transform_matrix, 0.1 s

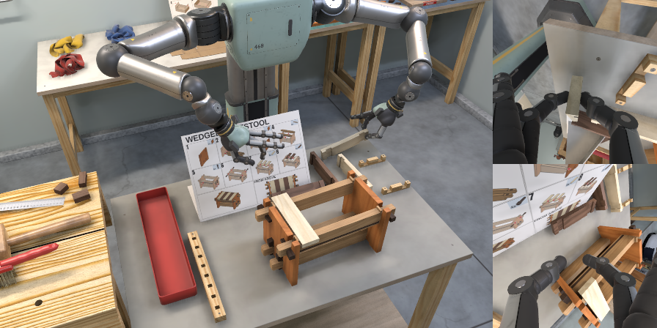R 481 -200 1080, 14 56 -82, 27 77 57, 22, tips 0 -21 145, 23 103 129, 0 18 147, -23 102 129. L 331 314 933, -26 -45 -86, 96 -1 -28, 9, tips 0 14 144, 23 -89 140, 0 -13 145, -23 -84 143. Base. Camera 1514 -569 1995, -72 24 -65, 33 94 -3
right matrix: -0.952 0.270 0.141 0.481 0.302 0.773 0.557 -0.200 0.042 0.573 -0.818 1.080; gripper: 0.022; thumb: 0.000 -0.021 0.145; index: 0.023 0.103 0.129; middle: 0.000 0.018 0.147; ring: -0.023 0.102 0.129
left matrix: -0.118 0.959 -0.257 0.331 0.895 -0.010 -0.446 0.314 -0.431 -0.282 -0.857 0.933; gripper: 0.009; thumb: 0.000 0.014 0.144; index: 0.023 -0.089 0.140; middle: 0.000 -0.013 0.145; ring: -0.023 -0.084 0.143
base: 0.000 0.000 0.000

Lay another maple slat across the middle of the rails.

right matrix: -0.952 0.270 0.141 0.482 0.302 0.773 0.557 -0.200 0.042 0.573 -0.818 1.080; ring: -0.023 0.103 0.129
left matrix: -0.200 0.912 -0.359 0.338 0.927 0.058 -0.370 0.305 -0.316 -0.406 -0.857 0.954; gripper: 0.000; thumb: 0.000 -0.014 0.127; middle: 0.000 0.028 0.116; ring: -0.023 -0.089 0.140
